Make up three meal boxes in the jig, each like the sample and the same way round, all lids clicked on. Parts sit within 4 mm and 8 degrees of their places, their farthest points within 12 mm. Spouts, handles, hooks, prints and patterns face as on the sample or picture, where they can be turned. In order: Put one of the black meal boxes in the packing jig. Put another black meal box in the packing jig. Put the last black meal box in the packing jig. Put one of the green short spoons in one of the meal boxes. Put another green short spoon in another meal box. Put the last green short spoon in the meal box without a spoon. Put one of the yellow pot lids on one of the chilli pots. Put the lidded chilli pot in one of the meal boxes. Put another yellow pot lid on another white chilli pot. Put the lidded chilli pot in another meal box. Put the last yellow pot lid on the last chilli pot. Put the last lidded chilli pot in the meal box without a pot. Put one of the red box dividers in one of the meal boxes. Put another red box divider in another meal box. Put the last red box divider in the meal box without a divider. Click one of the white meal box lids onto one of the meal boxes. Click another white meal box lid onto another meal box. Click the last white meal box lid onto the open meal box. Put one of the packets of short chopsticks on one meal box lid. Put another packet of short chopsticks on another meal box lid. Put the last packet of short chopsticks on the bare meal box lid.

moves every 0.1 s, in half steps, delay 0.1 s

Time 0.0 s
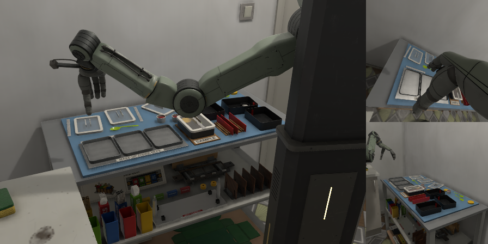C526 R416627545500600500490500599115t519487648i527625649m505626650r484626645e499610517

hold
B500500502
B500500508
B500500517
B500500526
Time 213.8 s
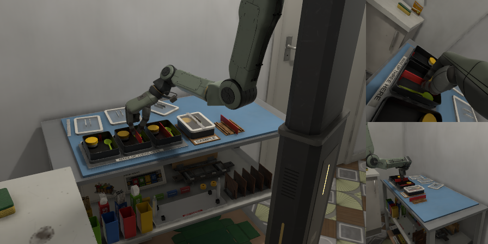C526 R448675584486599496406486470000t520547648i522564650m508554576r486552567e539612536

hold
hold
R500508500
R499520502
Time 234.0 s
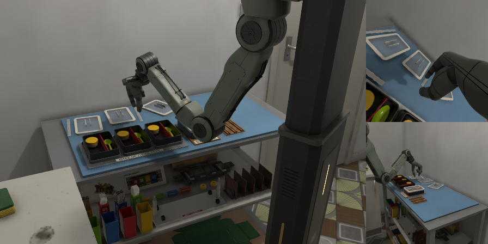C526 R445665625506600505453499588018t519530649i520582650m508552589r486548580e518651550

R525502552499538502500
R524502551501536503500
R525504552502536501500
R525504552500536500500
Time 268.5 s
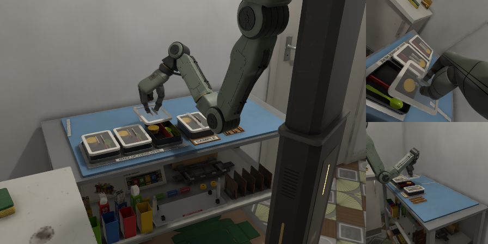C526 R466660602494599512409500459010t519532649i521568651m508554576r486551567e534647550

R551522449
R529532470
R511530488
R504516498
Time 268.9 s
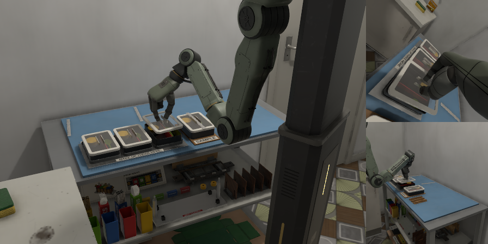C526 R473665594494599512409500459010t519532649i521568651m508554576r486551567e540649541

R500504500
hold
hold
R499510502500504500500
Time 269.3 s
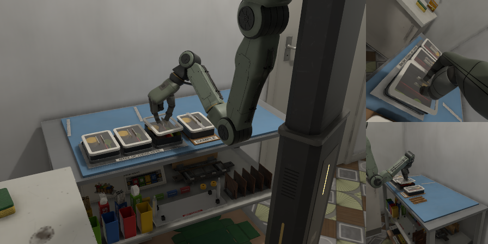C526 R473666594495599511409500459010t519532649i521568651m508554576r486551567e540650540

R499520502499510502500
R500522500499510502500
R502518501
R500516500500502500500
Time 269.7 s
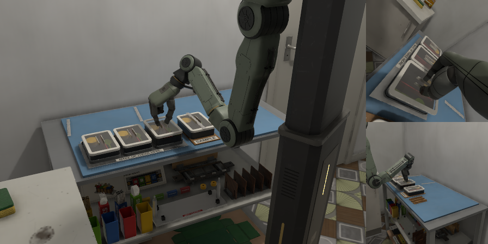C526 R473670595495599511407499464010t519532649i521568651m508554576r486551567e542650538

R500514500
R500508500
Rt503515496r500501500
hold
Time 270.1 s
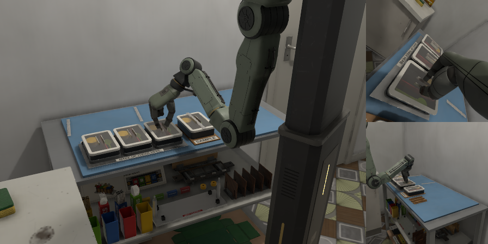C526 R473672595495599511407499464010t519532649i521568651m508554576r486551567e543650537

hold
hold
R500508500
R500514500
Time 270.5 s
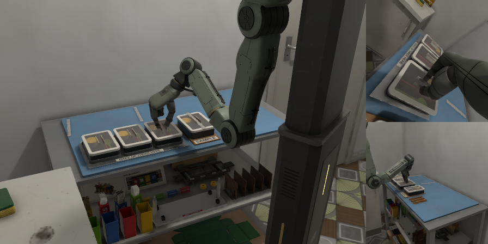C526 R473673595495599511407499464010t520532649i521568651m508554576r486552567e543650537

R501520498
R500528500
R500532500t501515497
R502538501
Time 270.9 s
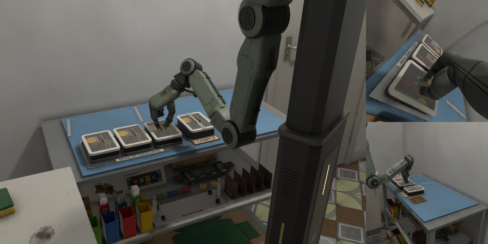C526 R473673595493599512407498464010t520531649i522568651m508554576r486552567e543650536

R502540501
R502538501
R502526501
R502514501
